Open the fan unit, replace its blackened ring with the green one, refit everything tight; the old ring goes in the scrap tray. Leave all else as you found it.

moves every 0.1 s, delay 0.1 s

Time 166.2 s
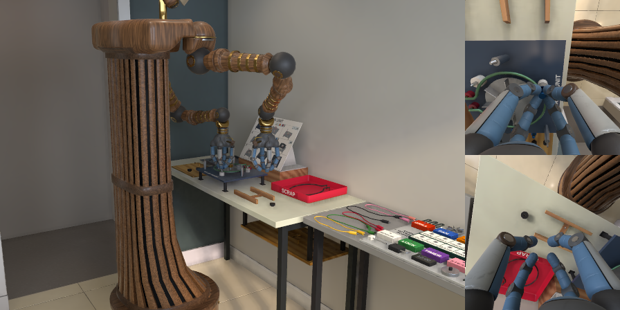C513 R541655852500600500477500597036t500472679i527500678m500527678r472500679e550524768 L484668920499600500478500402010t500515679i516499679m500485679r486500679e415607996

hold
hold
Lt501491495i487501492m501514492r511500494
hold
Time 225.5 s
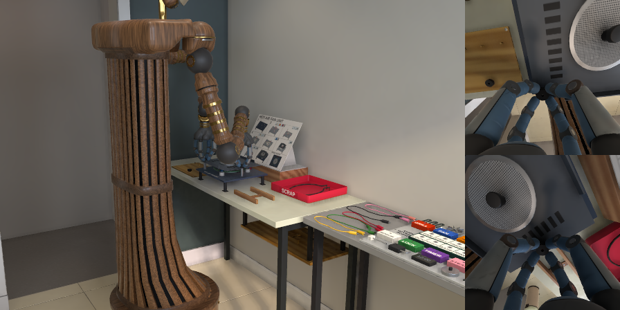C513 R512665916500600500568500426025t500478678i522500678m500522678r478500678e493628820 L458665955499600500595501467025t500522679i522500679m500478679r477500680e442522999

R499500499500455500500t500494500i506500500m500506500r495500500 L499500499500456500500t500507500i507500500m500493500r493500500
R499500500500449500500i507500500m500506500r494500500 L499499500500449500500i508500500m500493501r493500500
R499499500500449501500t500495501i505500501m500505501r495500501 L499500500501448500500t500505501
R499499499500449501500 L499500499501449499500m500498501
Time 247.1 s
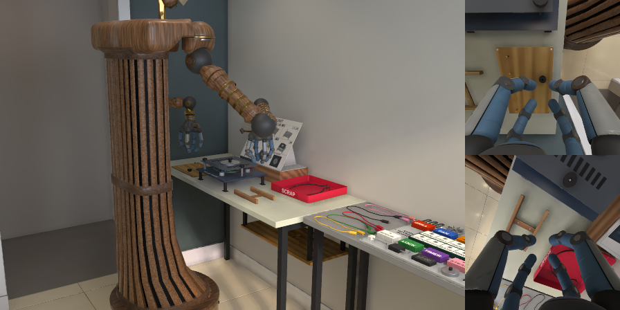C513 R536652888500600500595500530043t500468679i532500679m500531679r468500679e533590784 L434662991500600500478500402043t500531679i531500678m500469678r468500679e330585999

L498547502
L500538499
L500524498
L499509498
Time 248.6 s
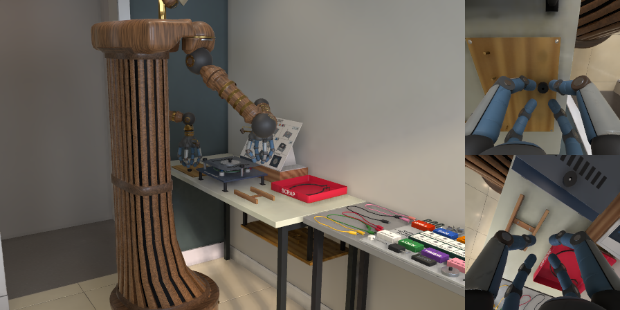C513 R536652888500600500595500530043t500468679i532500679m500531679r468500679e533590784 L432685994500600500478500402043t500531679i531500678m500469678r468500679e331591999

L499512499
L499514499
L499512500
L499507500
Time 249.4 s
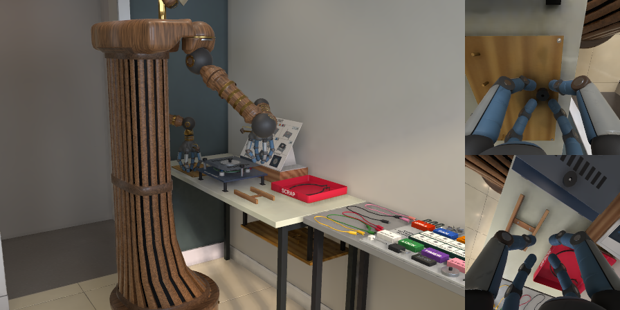C513 R536652888500600500595500530043t500468679i532500679m500531679r468500679e533590784 L432692994500600500478500402043t500531679i531500678m500469678r468500679e332593998

Lt500495500i496500500m500504500r504500500
L499500500
Lr504500500
Lt500495500i496500500m500504500r505500500
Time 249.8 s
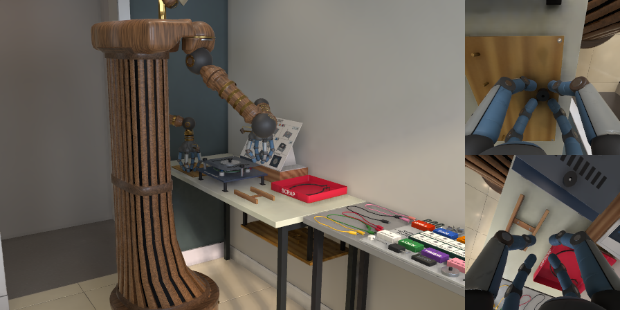C513 R536652888500600500595500530043t500468679i532500679m500531679r468500679e533590784 L432692994500600500478500402037t500528679i529500678m500471678r471500679e332593998

Li496500500m500504500
Lt500495500r505500500
Lt500495500i496500500m500504500r505500500
Lt500495500i496500500m500504500r505500500
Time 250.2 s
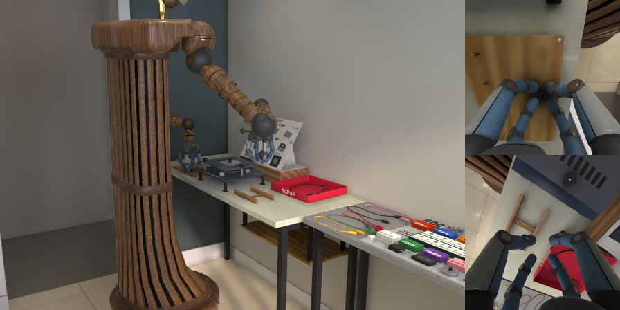C513 R536652888500600500595500530043t500468679i532500679m500531679r468500679e533590784 L432692995500600500478500402028t500523679i525500678m500475678r475500679e332593998

Lt500495500i496500500m500504500r505500500
Lt500501500i496500500m500499500r501500500
Lt500501499i495500500r500500499
Lt500496498i497500498m500505498r506500497
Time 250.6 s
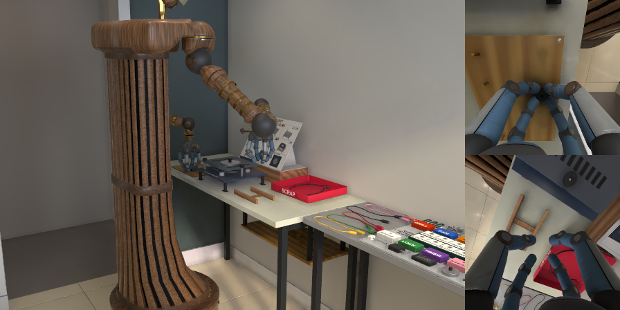C513 R536652888500600500595500530043t500468679i532500679m500531679r468500679e533590784 L432692994500600500478500402024t500520680i521500679m500476679r478500680e332593998

Lt500492497i493500496m500510496r511500495
Lt500492497i493500495m500510496
Li492500496
hold
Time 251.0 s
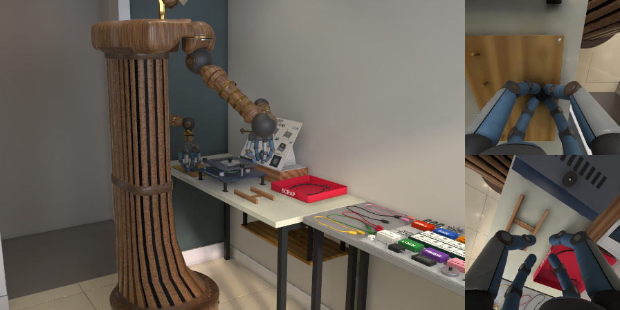C513 R536652888500600500595500530043t500468679i532500679m500531679r468500679e533590784 L432692995500600500478500402021t500518679i520500678m500477679r479499679e332593998

hold
L499487499500499500500i493500496
L499472499500498500500
L500460500500497500500
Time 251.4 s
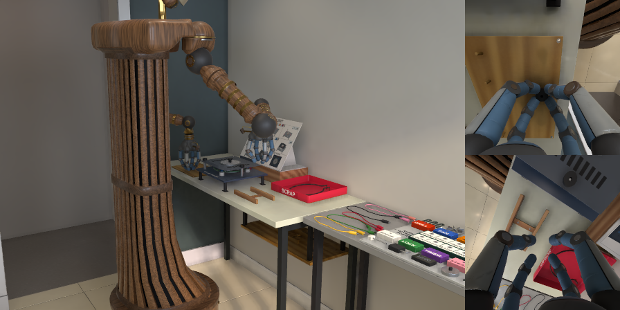C513 R536652888500600500595500530043t500468679i532500679m500531679r468500679e533590784 L432690994500600500478500402021t500518679i520500678m500477679r479499679e331593998

L500452499500496500500t500493497i492500496m500510495r511501495e496488508
L503448498500494500500t500492496i491500495m500512494r512501494e500490509
L510449498500494500500t500491495i490500495m500513494r513501493
L525459495500493501500m499513494
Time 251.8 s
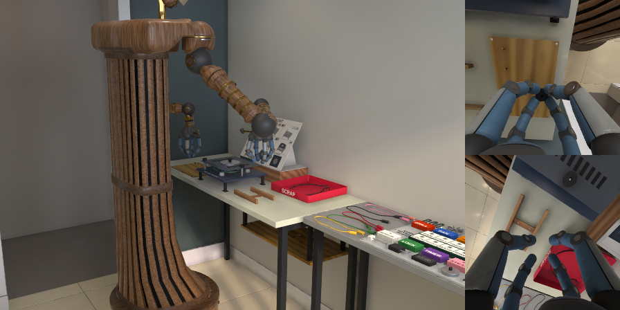C513 R536652888500600500595500530043t500468679i532500679m500531679r468500679e533590784 L433667994501600501486501401021t500518679i520500678m501478679r479499679e329588999

L539471492499493501500
L549485491500493501500
L553496490500493500500
L553500489500493500500e559522504
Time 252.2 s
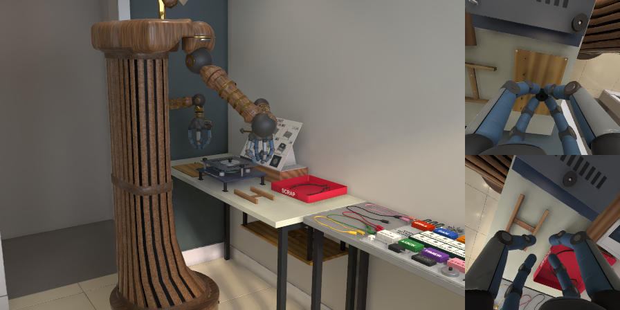C513 R536652888500600500595500530043t500468679i532500679m500531679r468500679e533590784 L451656991500600500497500400021t500518679i520500678m500478679r480499679e346595999

L552500489501493500500e559518503
L553500489501493499500e558515500
L553500489501493499500e557512498
L553500490501493499500e556508498
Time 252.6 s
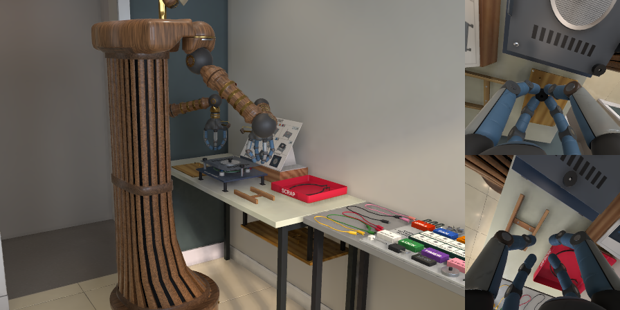C513 R536652888500600500595500530043t500468679i532500679m500531679r468500679e533590784 L475656986499600500508500400021t500518679i520500678m500478679r480499679e372603999

L552501490500493499500e553502500
L546504491500494498500e547491508
L538508493501495498500e537488509
L522510496501496498500e521495502
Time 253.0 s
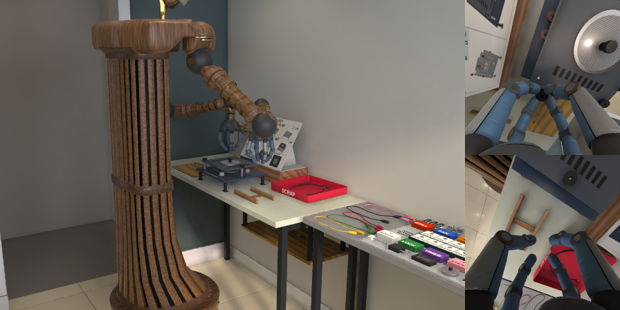C513 R536652888500600500595500530043t500468679i532500679m500531679r468500679e533590784 L495657982499600500517500401021t500518679i520500678m500478679r480499679e395603999

L506509499i491500496
L498506500500499499500
Lt501492496i493499497m500511494r511501494
L499500501500500499500t501492496
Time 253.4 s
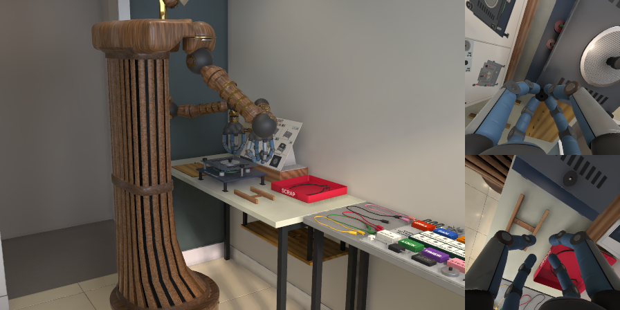C513 R536652887500600500595500530043t500468679i532500679m500531679r468500679e533590784 L500661981499600500521500402021t500518679i520500678m500478679r480499679e401603999

Lt501492496
Lt501492496r511501495
hold
hold
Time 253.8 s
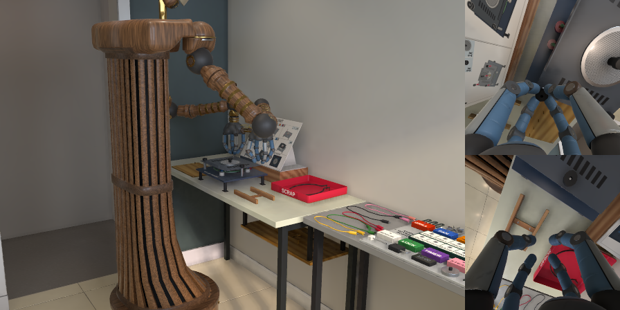C513 R536652888500600500595500530043t500468679i532500679m500531679r468500679e533590784 L501662981500600500521500402021t500518679i521500678m501478678r480499679e400603999

hold
hold
L498500499
L498502499
L498504499
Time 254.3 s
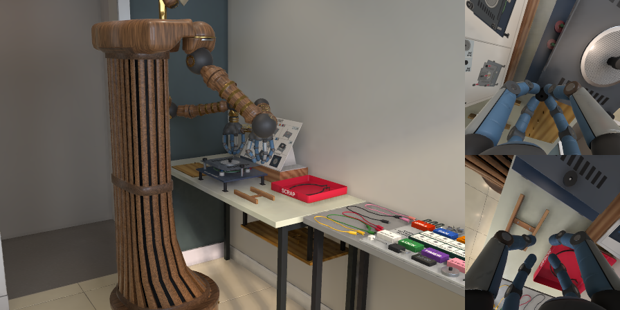C513 R536652888500600500595500530043t500468679i532500679m500531679r468500679e533590784 L501662981500600500521500402021t500518679i521500678m501478678r480499679e400603999

L498506500
L498507500
L499506500
L499503500t501492496i493500497m499512495
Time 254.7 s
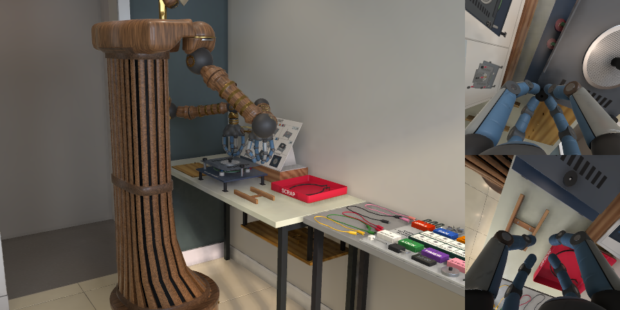C513 R536652888500600500595500530043t500468679i532500679m500531679r468500679e533590784 L500665981500600500521500402021t500518679i521500678m501478678r480499679e399604999

Lt501492496
Lt501491495i492500496m499513494r512501493
Lt501490495i491500496r513501493
L499500500500504500500t501489494i489499495m499515492r515501492
L498500500500523500500t502487493i486499493m499518490r518501490e502486514
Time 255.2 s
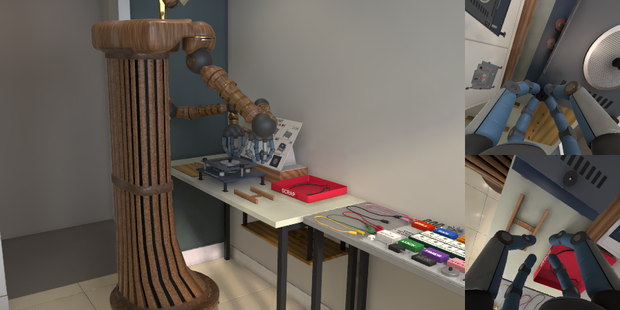C513 R536652888500600500595500530043t500468679i532500679m500531679r468500679e533590784 L500665981500600500520500402021t500518679i520500678m501478679r480500679e399604999

L498500500499543500500t502487493m499519490
L498500501499552500500t502487493i486500493e507468528
L498500501500554500500t502487493m500519490
L498500501500553500500t502487493r518500490e509468523
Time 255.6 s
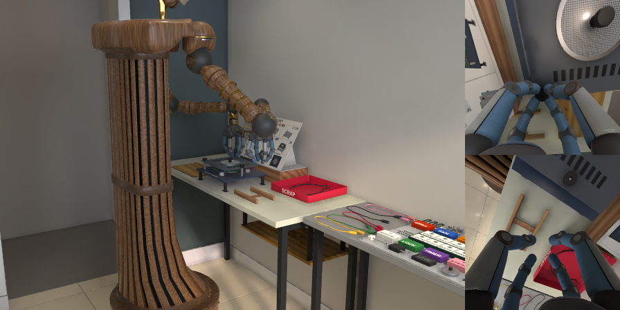C513 R536652888500600500595500530043t500468679i532500679m500531679r468500679e533590784 L500665981500600500456500410020t500518679i520500678m500478679r480500679e401595999

L498500502499552500500t502487493
L499500502499551500500t502487493e511469519
L499500502500551500500t502487493
L500500502500551500500t502486492
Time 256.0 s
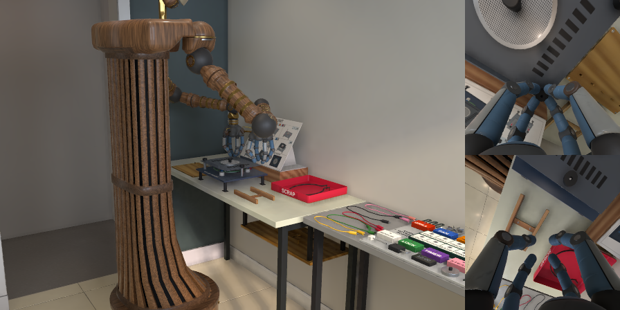C513 R536652887500600500595500530043t500468679i532500679m500531679r468500679e533590784 L500665981500600500408500460020t500518679i520500678m500478679r480500679e405581999

L500500502500551500500t502486492e514471512
L500500502500551500500t502486492i486500493
L501500502500551500500t502486493
L501500501500550500500t502486493e516474507
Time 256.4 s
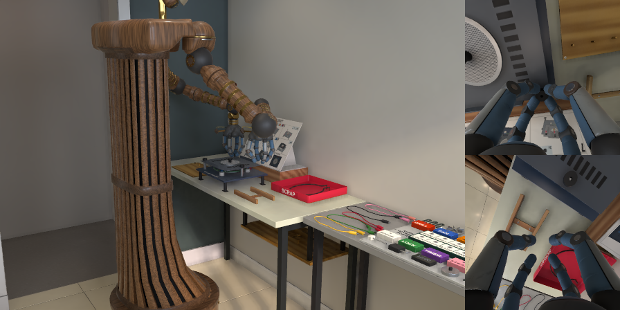C513 R536652888500600500595500530043t500468679i532500679m500531679r468500679e533590784 L500665982500600500411500547020t500518679i520500679m501478679r480500678e411568999

L501500501500549500500t502486493
L501500501500549500500t502486492
L501500500500549500500t502486492e516477503
L501500500500549500500t502486492r517500491
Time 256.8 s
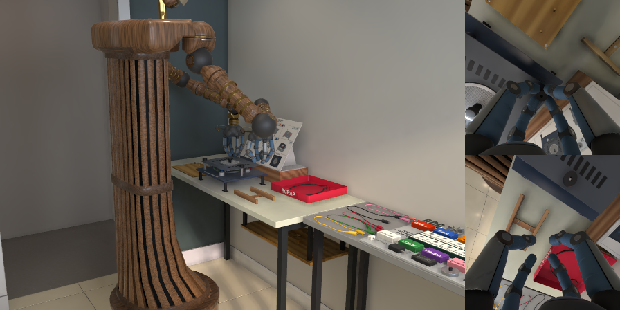C513 R536652888500600500595500530043t500468679i532500679m500531679r468500679e533590784 L500665982499600500469499595020t500518679i520500679m501478679r480499678e417557999

L501500500499549500500t502486492
L501500499499548499500t502487492e514481500
L501500499500548499500t502487492m498519489
L501500498500549499500t502487492
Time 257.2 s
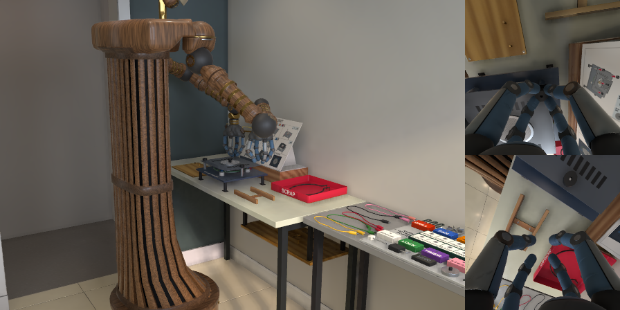C513 R536652888500600500595500530043t500468679i532500679m500531679r468500679e533590784 L501665982499600500534500594020t500517679i520500679m501478679r480499678e423547999

L500500498500549500500t502487493e515483498
L500500498500549500500t502487493
L500500498500549499500t502487493r517501491e514483497
L499500498500549499500t502487493
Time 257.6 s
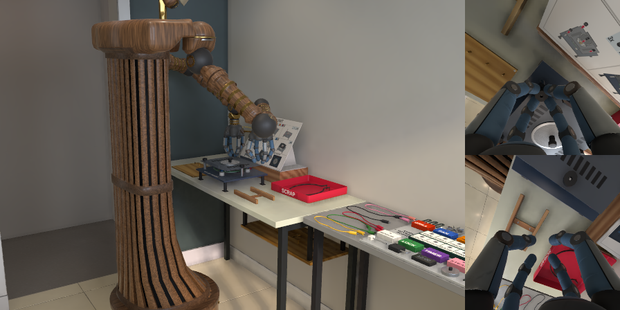C513 R536652888500600500595500530043t500468679i532500679m500531679r468500679e533590784 L501665981500600501593500536020t500517678i520499679m501478679r480499679e429539999

L499500498500539500500t502487493
L499500499499519500500t502487493
Lt502487492
Lt502487493
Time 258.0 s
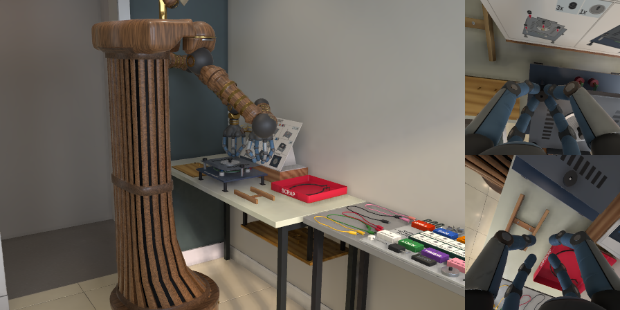C513 R536652888500600500595500530043t500468679i532500679m500531679r468500679e533590784 L501665981500600500600500491020t500517678i520500679m500478678r480499679e433533999

Lt502487493
Lt501493496i492500496m500511495r509500495
L499500499500499500500t500499500i499500500m500501500r501500500
L499500499500498500500t500501500i501500500m500499500r499500500
L499500499500497500500t500501500i502500500m500499500r499500500
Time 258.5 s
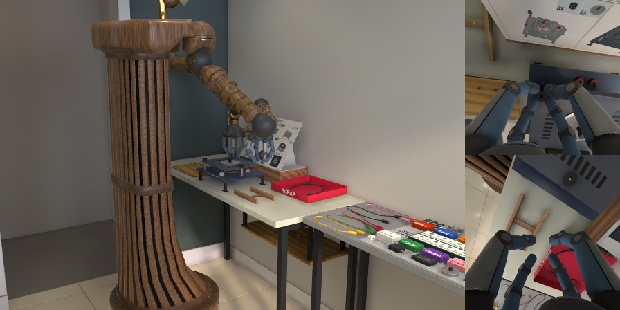C513 R536652888500600500595500530043t500468679i532500679m500531679r468500679e533590784 L501665981500600500600500492021t500518679i521500679m501477679r480499679e432534999

L499501499500488500500t500502499i502500499m500498499r498500499
L499500499500470500500t500503499i502500499m499498499r497500499
L499500499500457500500t500510500i508500500m499492500r492501500e493514501
L498500500500453500500i509500500m499491500
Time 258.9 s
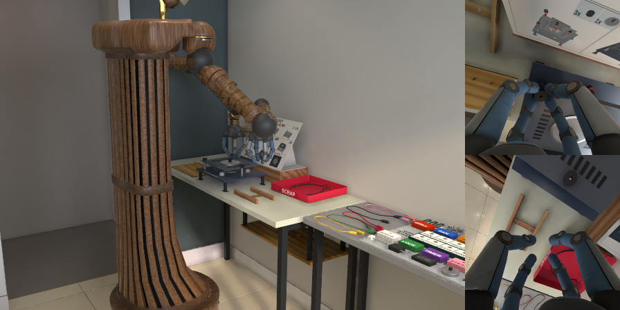C513 R536652888500600500595500530043t500468679i532500679m500531679r468500679e533590784 L501665981500600500599500516027t500520678i524500679m501474679r478499678e431536999

L498499500501453500500i508500500m499494500
L498499500501452500500i502500500m500499500
L499499500500452499500m500503500e489519500
L499500500500452499500i498500500
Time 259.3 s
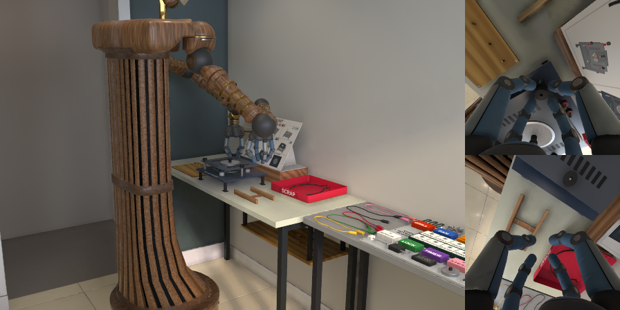C513 R536652888500600500595500530043t500468679i532500679m500531679r468500679e533590784 L501665981499600500562500578043t500529679i532500679m500467679r471500679e426544999

L498500500500451500500e491520498
L498499500500450500500
L499499500500450500500
L499500500500450500500e490522496
